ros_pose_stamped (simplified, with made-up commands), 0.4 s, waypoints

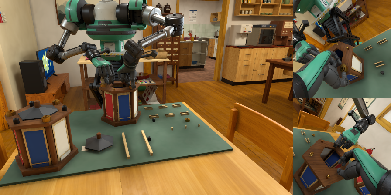R 363 127 212, 14 22 -97, 55 79 26, 14, tips 16 33 124, 24 62 125, 6 62 125, -10 40 66, -21 39 60. L 396 248 197, 0 -1 -100, 81 58 -1, 18, tips 19 -24 106, 17 -70 107, 6 -45 62, -11 -43 56, -22 -42 51. Base. Camera 1254 514 468, -92 -20 -34, -21 98 0
right_pose: {position: {x: 0.3632, y: 0.1266, z: 0.2124}, orientation: {x: 0.296, y: 0.946, z: 0.126, w: 0.035}}
right_gripper: {position: 0.0143}
right_thumb: {thumb_x: 0.0157, thumb_y: 0.0326, thumb_z: 0.1242}
right_index: {index_x: 0.0237, index_y: 0.0619, index_z: 0.1255}
right_middle: {middle_x: 0.0062, middle_y: 0.0620, middle_z: 0.1254}
right_ring: {ring_x: -0.0096, ring_y: 0.0405, ring_z: 0.0663}
right_little: {little_x: -0.0208, little_y: 0.0393, little_z: 0.0598}
left_pose: {position: {x: 0.3963, y: 0.2479, z: 0.1971}, orientation: {x: 0.456, y: 0.890, z: -0.003, w: 0.001}}
left_gripper: {position: 0.0182}
left_thumb: {thumb_x: 0.0193, thumb_y: -0.0242, thumb_z: 0.1060}
left_index: {index_x: 0.0170, index_y: -0.0696, index_z: 0.1071}
left_middle: {middle_x: 0.0061, middle_y: -0.0453, middle_z: 0.0623}
left_ring: {ring_x: -0.0106, ring_y: -0.0426, ring_z: 0.0559}
left_little: {little_x: -0.0219, little_y: -0.0417, little_z: 0.0510}
base: {forward: 0.0000, left: 0.0000, turn_left: 0.000}

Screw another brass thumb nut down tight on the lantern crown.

right_pose: {position: {x: 0.3646, y: 0.1262, z: 0.2034}, orientation: {x: 0.296, y: 0.946, z: 0.124, w: 0.037}}
right_gripper: {position: 0.0219}
right_thumb: {thumb_x: 0.0134, thumb_y: 0.0247, thumb_z: 0.1256}
right_index: {index_x: 0.0238, index_y: 0.0620, index_z: 0.1255}
right_middle: {middle_x: 0.0062, middle_y: 0.0621, middle_z: 0.1254}
right_ring: {ring_x: -0.0097, ring_y: 0.0406, ring_z: 0.0662}
right_little: {little_x: -0.0213, little_y: 0.0388, little_z: 0.0596}
left_pose: {position: {x: 0.3969, y: 0.2506, z: 0.1965}, orientation: {x: 0.040, y: 0.999, z: -0.005, w: 0.003}}
left_gripper: {position: 0.0188}
left_thumb: {thumb_x: 0.0204, thumb_y: -0.0238, thumb_z: 0.1050}
left_index: {index_x: 0.0166, index_y: -0.0702, index_z: 0.1070}
left_middle: {middle_x: 0.0061, middle_y: -0.0452, middle_z: 0.0628}
left_ring: {ring_x: -0.0108, ring_y: -0.0429, ring_z: 0.0556}
left_little: {little_x: -0.0212, little_y: -0.0409, little_z: 0.0519}
